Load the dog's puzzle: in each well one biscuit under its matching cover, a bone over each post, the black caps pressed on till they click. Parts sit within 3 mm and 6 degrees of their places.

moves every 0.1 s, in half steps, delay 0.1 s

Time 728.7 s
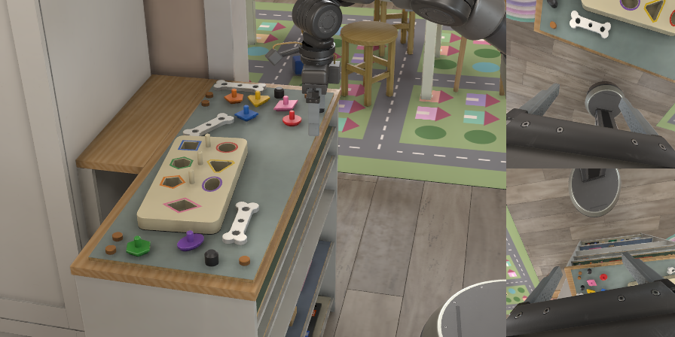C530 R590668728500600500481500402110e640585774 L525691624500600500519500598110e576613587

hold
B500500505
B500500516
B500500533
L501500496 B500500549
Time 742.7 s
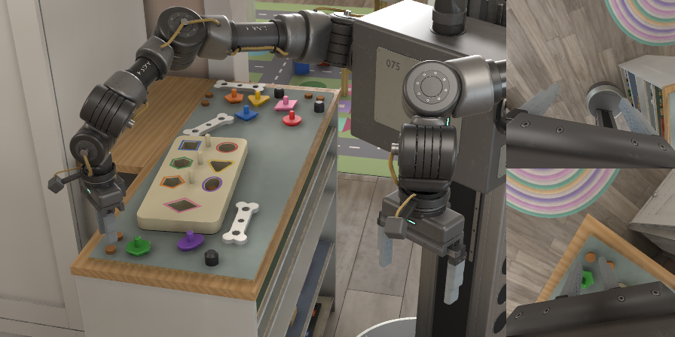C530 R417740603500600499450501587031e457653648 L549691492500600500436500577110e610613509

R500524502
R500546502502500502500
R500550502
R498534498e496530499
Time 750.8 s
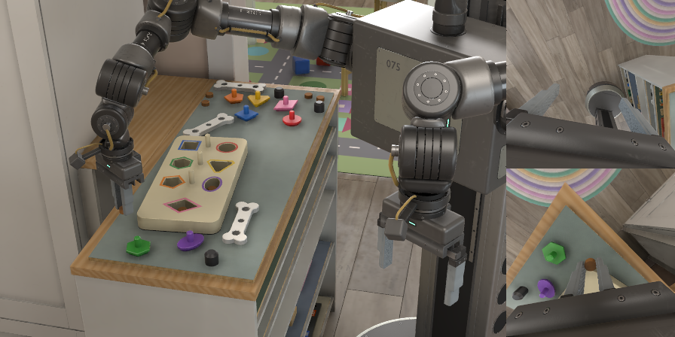C530 R425735623499600499438500578021e453646676 L550691492500600500436500577110e610613509

R568494606
R568508604
R568518604
R556526588
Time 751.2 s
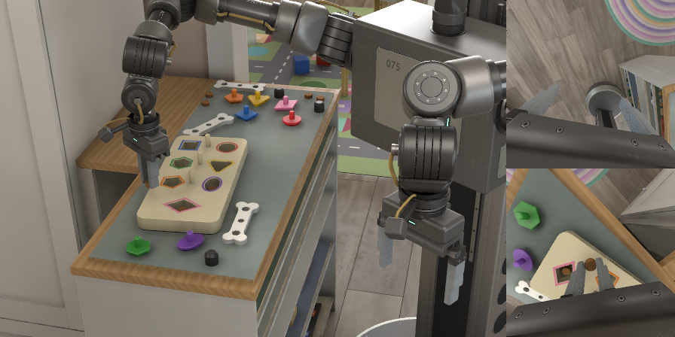C530 R438733643499600499438500578021e454646699 L549691492500600500436500577110e610613509

R541530565
R522534534
R511534512
R502522502
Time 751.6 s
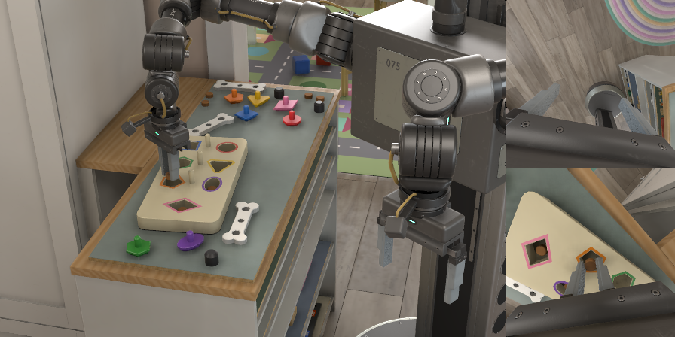C530 R446739657500600500438500578021e457652713 L550690493500600500436500577110e610613509

hold
hold
hold
hold
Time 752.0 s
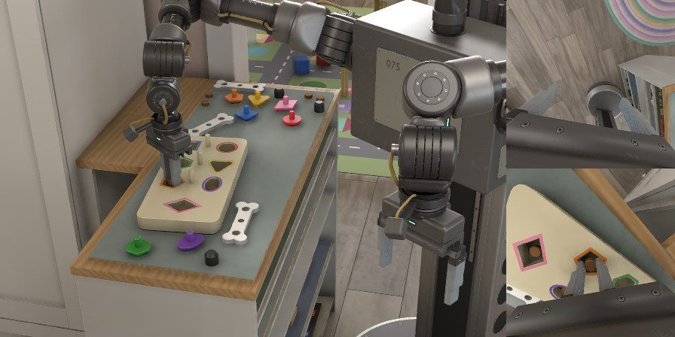C530 R447742657500600500438500578021e457653713 L549691492500600500436500577110e610613509

R500500498500500500510
hold
hold
hold
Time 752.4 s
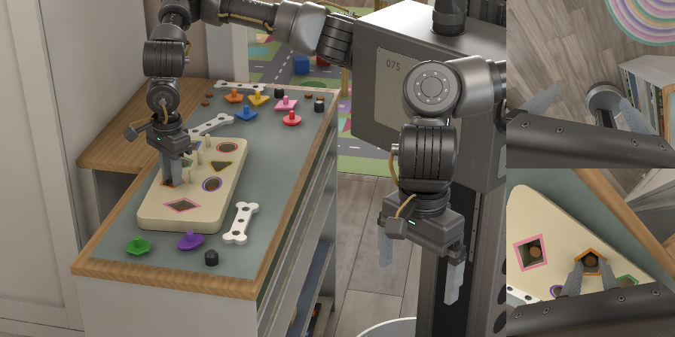C530 R446742657500600500438500578031e457653713 L549691492500600500436500577110e610613509

hold
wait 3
R500482500e504484499
R497464495
R477450462
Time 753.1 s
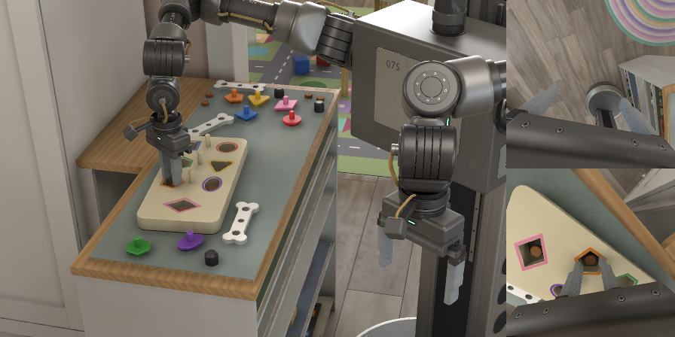C530 R446740657500600500438500578031e457652713 L549691492500600500436500577110e610613509

R457452427
R439460399
R435472391502502500500
R433480392e487480376
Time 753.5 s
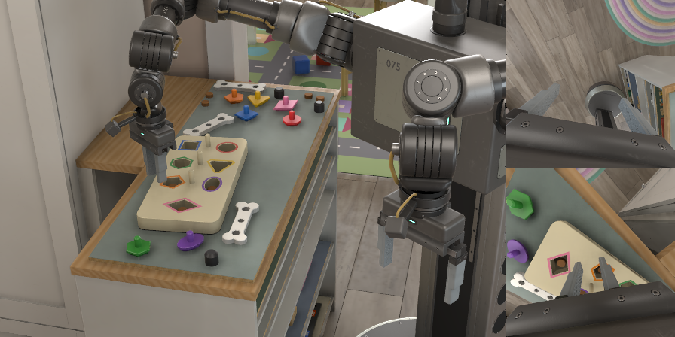C530 R438731643500600500438500578031e455646702 L550691492500600500436500577110e610613509

R433482392e494484372
R433488392e502492369
R435492391e509502363
R436500395e516514361
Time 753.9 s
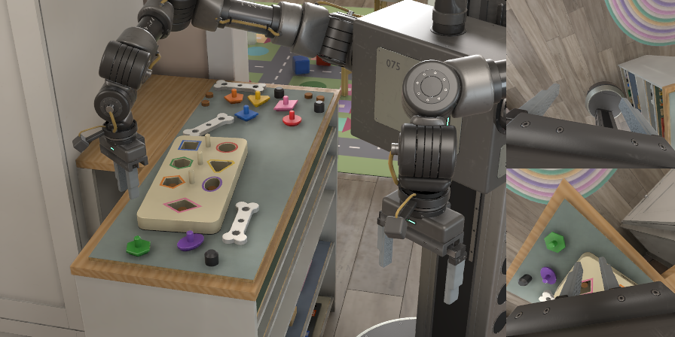C530 R425728622501600500439500579031e454643677 L549691492500600500436500577110e610613509

R443506408
R462506441
R482502475
hold
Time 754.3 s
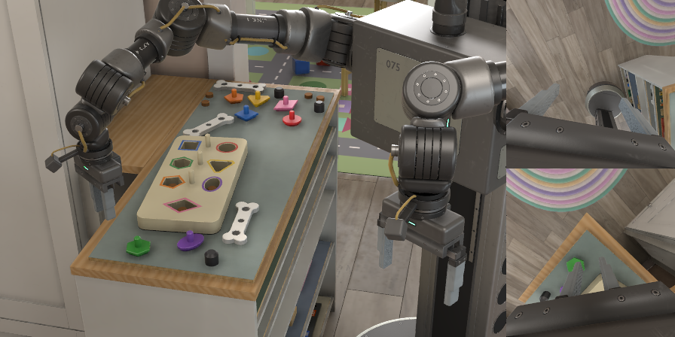C530 R416729606501600501439500579031e457646652 L549691492500600500436500577110e610613509

hold
hold
hold
hold
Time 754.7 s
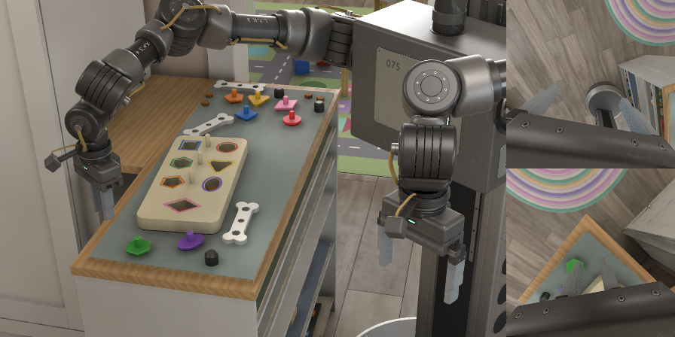C530 R416729607500600500439500579031e457647651 L549691492500600500436500577110e610613509

B500500495
B500500486
B500500474
R499502504 L497498503 B500500463
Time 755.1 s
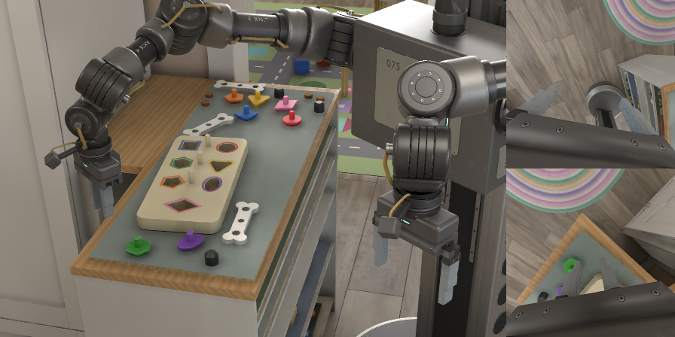C530 R415729611500600501440499580031e457647653 L546691493500600500438500578110e608613508

B500500454
R499500504 L497498503 B500500445
L498500502 B500500437
B500500430
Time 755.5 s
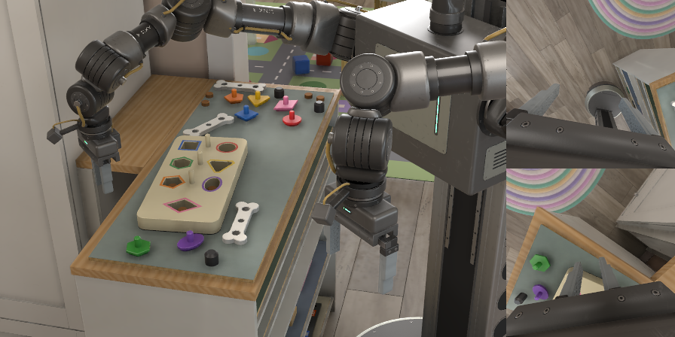C530 R413729637500600501452500588031e460647671 L526691502500600500449500586110e591613509

R501500504 B501500425
B501500420
B501500416
L498498502 B501500415
